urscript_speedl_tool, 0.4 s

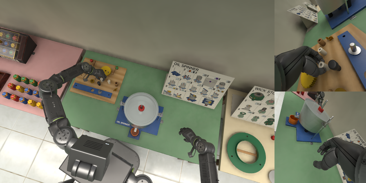R 325 1087 118, 0 100 0, -51 0 86, 28, tips 13 19 104, 18 60 106, 3 60 105, -11 60 102, -23 62 92. L -237 1210 565, 0 100 0, -100 0 -6, 13, tips 12 -25 104, 20 -50 106, 5 -50 105, -8 -34 49, -18 -35 44. Base. Camera 2055, 3 93 36, 100 -3 0

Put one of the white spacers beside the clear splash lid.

speedl(in_tool([0.000, 0.000, 0.000, 0.00, 0.00, 0.00]), a=5) # right
rq_move(166) # right
set_thumb([0.000, 0.000, 0.000]) # right
set_index([0.000, 0.000, 0.000]) # right
set_middle([0.000, 0.000, 0.000]) # right
set_ring([0.000, 0.000, 0.000]) # right
set_little([0.000, 0.000, 0.000]) # right
speedl(in_tool([0.023, -0.028, -0.106, 0.00, 0.00, 0.00]), a=5) # left
rq_move(254) # left
set_thumb([0.000, 0.000, 0.000]) # left
set_index([0.000, 0.000, 0.000]) # left
set_middle([0.000, 0.000, 0.000]) # left
set_ring([0.000, -0.002, -0.002]) # left
set_little([0.000, 0.000, 0.000]) # left
set_base([0.000, 0.000, 0.000])
